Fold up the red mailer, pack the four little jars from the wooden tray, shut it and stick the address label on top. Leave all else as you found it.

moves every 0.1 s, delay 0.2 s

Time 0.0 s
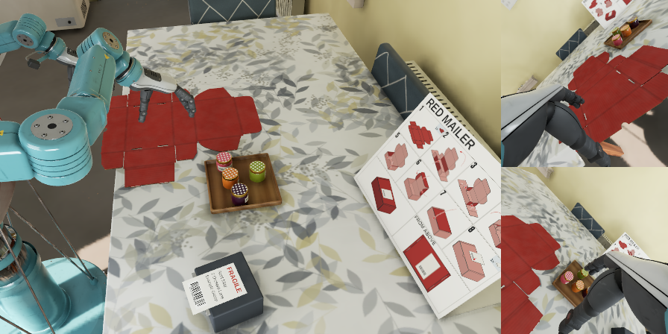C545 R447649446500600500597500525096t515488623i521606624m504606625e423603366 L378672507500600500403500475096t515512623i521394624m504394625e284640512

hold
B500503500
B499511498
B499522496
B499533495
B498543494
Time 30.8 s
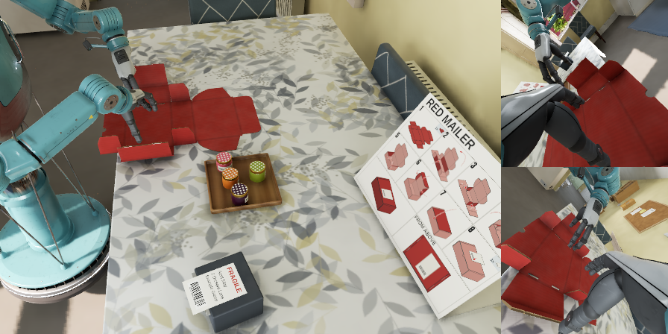C545 R426671465521597508513489598096t515488623i521606624m504606626e367637386 L408680512514599503459503591096t515512623i521396625m504394625e342649579

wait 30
R502500502500499500500 L498500497
R504500504499498499500t500508501i500494501m500497499 L496499493500501500500t500492502i500503501m500504501
R508500506499497498500t500513501i500488501m500492499 L494498486500502499500t500486502i500509501m500509501
R512501508498496498500t500516501i500485501m500489500 L492497480501503498500t500483501i500512500m500513500
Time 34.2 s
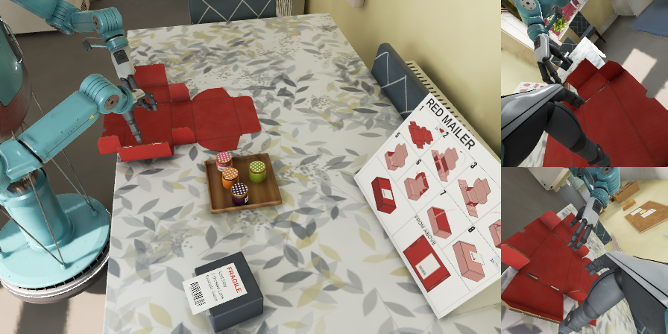C545 R427671466522597509512489599096t515488623i521606624m504606626e367637386 L407680511514599503459503591096t515512623i521396625m504394625e342649579

R515501510498494497500t500514500i500488500m500487500 L489497475501504498500i500511500m500511500
R516501512498493496500t500513500i500488500m500487500 L488497473501505498500t500490500i500509500m500511500
R516501513497493496500t500514500i500488500m500488500 L487497472501505498500t500489500i500511500m500512500
R517500513497494496500t500514500i500488500m500488500 L488497473502505498500t500486500i500511500m500512500
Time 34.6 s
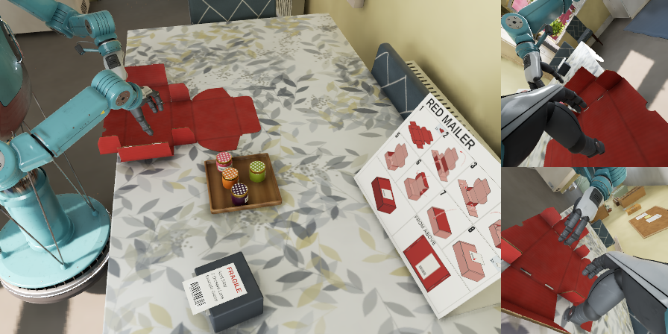C545 R432672469525597508504491599070t515506624i521589625m504593625e372637391 L404678502517599503464503593072t515495624i521409626m504407625e343650576

R517500513497494497500t500512500i500488500m500488500 L488497473502505498500t500488500i500510500m500512500
R517501512498493497500t500510500i500489500m500488500 L488496472501505498500t500490500i500511500m500512500
R517501512498493496500t500501500i500495500m500488500 L488496472501504498500t500496500
R516502512497494496500t500501500i500496500m500495500 L487496472501504498500t501494499i500506499m500503499
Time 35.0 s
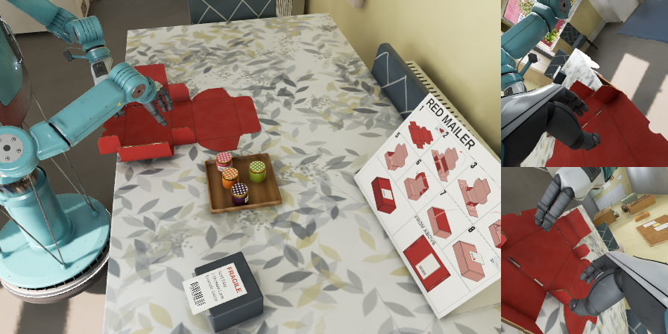C545 R439672475529596506494495600040t515521624i521574625m504578625e378636399 L399677490520598504471502596044t515481625i521422626m504422626e345651569

R514503510497495497500t500502500m500496500 L487497473501505498500t500501500i500503500m500502500
R511504508498496497500t500506499i500494499m500500499 L488498474501505498500t500499500
R506507505499497498500t500501500i500499500m500498500 L490499477501504498500t501489498i500509498m500505499
R503509502t500503500i500497500 L491501480501503499500t500499500i500502500m500502500
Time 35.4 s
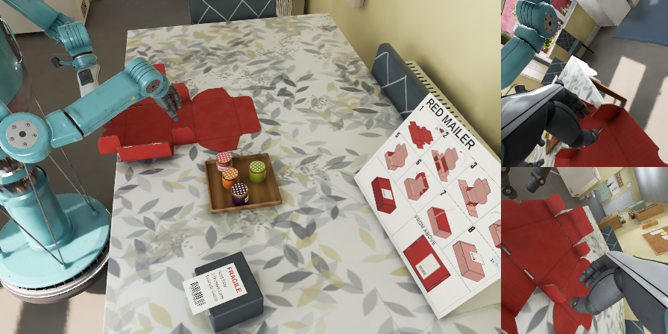C545 R446673479532594505485499599031t515524624i521569625m504570625e383634407 L393676479523597504477501597033t515477624i521429625m504428625e347652561

R501510501t501510498i500494499m500496500 L493505486500502499500t500495499i500505499m500503499
R501511500t500501500i500499500m499500500 L495508492t501488497i500508498m500505499
R500511500t500497500i500503500m500500501 L496509495t499502500i500498500m500501500
R500510500t499494501m500501500 L497510496t499505501
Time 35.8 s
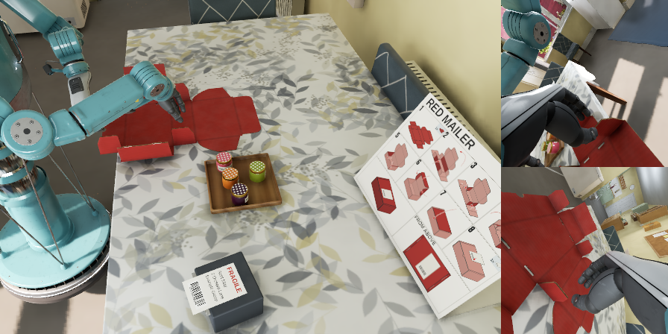C545 R447677480534594506483500599020t516530623i521564625m504567625e384634410 L390677471525597504481500598024t516472624i521434625m504431625e348653555

R500509500 L498510496t499509502
R500508500 L498508497
R500506500 L498506498
R500504500 L499504499
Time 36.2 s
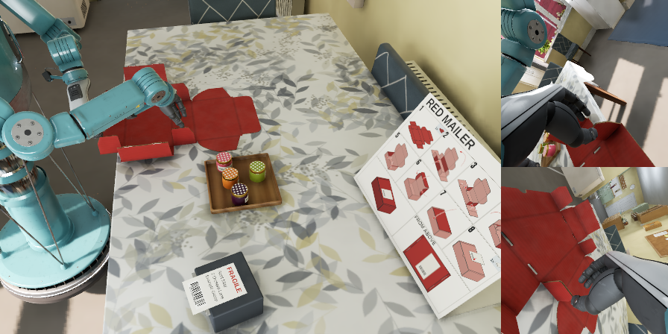C545 R447681480534594506484500599027t515526624i521568625m504568625e383636411 L389681470526597504481501598027t515474624i521432625m504432625e346654554

R500502500
hold
hold
R503508500t500501500i500499500m500499500 L502508500t500499500i500501500m500501500
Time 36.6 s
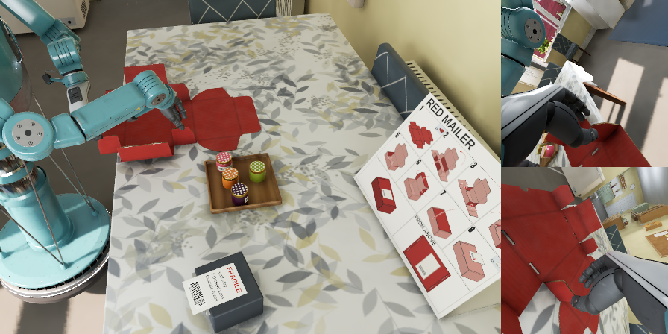C545 R447682480534594506484500599027t515526624i521568625m504568625e382636411 L388682469525597504481501598028t515475624i521432625m504432625e345655553

R506516500t500504500i500498500 L504517500t500496499
R507520501t500502500 L505521500501500500500t501488497i500506499m500503499
R507518501t500506499i500497499m500499500 L505518500t500498500i500503500m500502500
R505511500t501513497i500491498m500495499 L503511500t501494499i500504499
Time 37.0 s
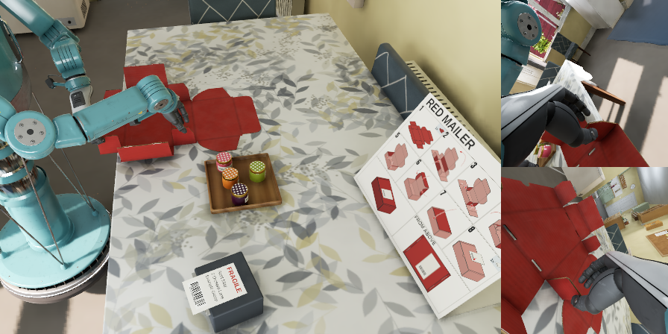C545 R449687480534594506484500599025t515527624i521567625m504567625e382637413 L389687469525597504481501598025t515473624i521432625m504433625e344655554

Rt500501500i500499500m500500501 Lt500504502i500499501m500500501
Rt501505499i500496500m500498500 Lt500498500i500502500m500501500
R500500500500499500500t499496502i500502502m500499501 L500500500t501491498i500506499m500504499
Rt500500501i500498501m500495500 Lt500498500i500503500m500504500
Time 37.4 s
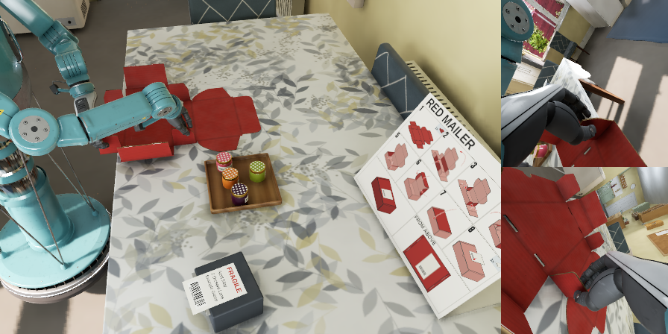C545 R451691481534594506484500599014t516534623i521562624m504565625e383637416 L391691469526597505481500598018t516469624i521436625m504434625e344656553

R500500500500500500500t499500501i500497500 Lt499499501i500502501m500504501
Rt500503501i500494500m500495500 Lt499502502i500501501m500503501
Rt500504500i500495500m500495500 Lt499499501i500503500m500505500
Rt500504500i500495500m500495500 Lt500496500i500505500m500506500
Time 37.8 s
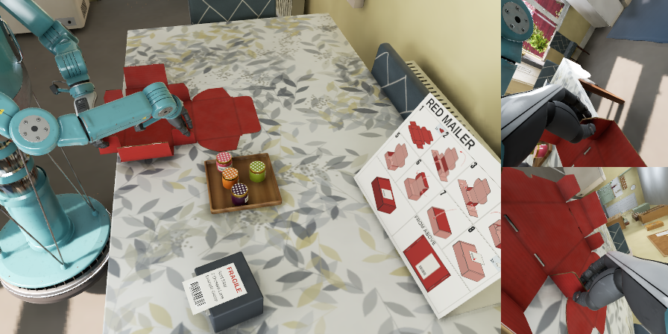C545 R451691481534594506483500599012t515534624i521560625m504561625e383637416 L391691469526597505481500598011t515466624i521439625m504439625e344656553

Rt500505500i500494500m500495500 Lt500495500i500504500m500505500
Rt500505500i500494500m500495500 Lt500495500i500504500m500505500
Rt500505500m500495500 Lt500496500i500505500m500505500
Rt500505498i500496498m500499499 Lt500501500i500505500m500501500
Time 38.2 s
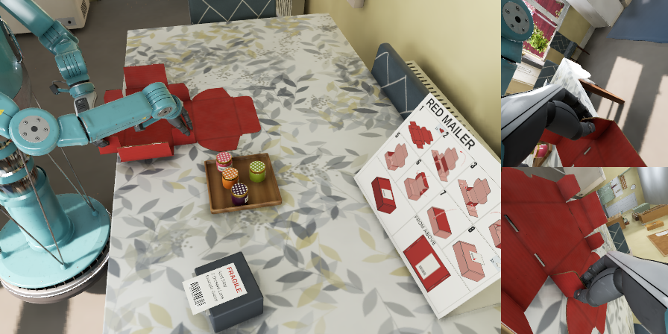C545 R451691481534594506483500599002t515538625i521554626m504555625e383637416 L391691469525597505481500598003t515462624i521444625m504445626e344656553

Rt501515493i499490495m500497497 Lt500495498i500502499m500503498
Rt503524489i499485492m501494496 Lt502484494i500507496m501505497
Rt503525488i499483492m501493496 Lt503474490i499511494m501508496
Rt503524489 Lt503473488i499514493m501509495
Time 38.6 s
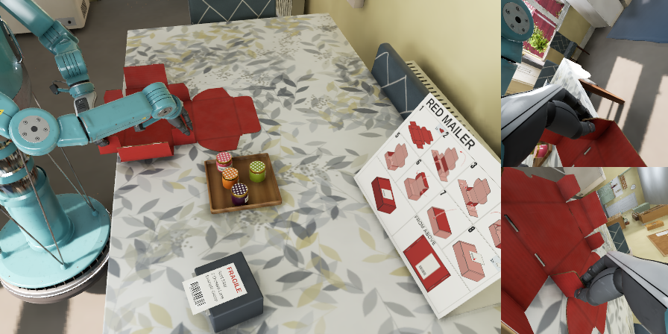C545 R451691481534594506483500599000t515540624i521553625m504553625e383637416 L391691469525597505481500598000t515462625i521447625m504446625e344656553

R499499500 L501500500
R497496499 L503497503500500499500t503476489
R493494498500500502500i503483492 L506494505500500497500
R489492498500500503500 L510492505501500495500m500510495
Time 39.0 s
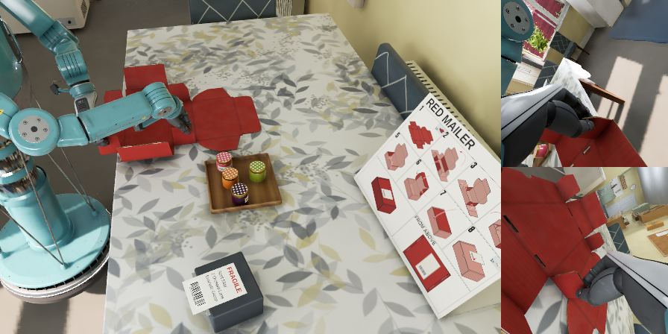C545 R450691481534594506483500599000t513540624i517552625m505553624e383637416 L391691469526597505481500598000t515459624i522447625m504446625e344656553

R485492498499500503500 L515492504501500494500
R482493497499500504500 L518493504501500493500
R479496497499500505500 L521494504502500492500
R478498497499500505500 L522496504502500491500
